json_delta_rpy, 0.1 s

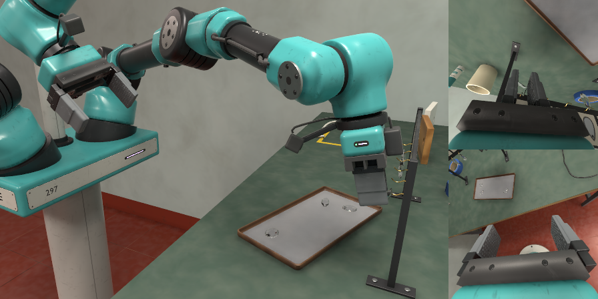R 439 -234 234, 71 9 -69, -7 -98 -19, 94. L 846 -114 128, 28 -5 -96, -10 99 -8, 19. Camera 902 -656 377, -47 82 -34, 87 49 0

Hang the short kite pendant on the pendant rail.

{"left": {"position": {"x": 1.2, "y": 0.1, "z": -1.1}, "rotation": {"roll": -0.1, "pitch": -1.3, "yaw": 0.0}, "grip": 0.15}}
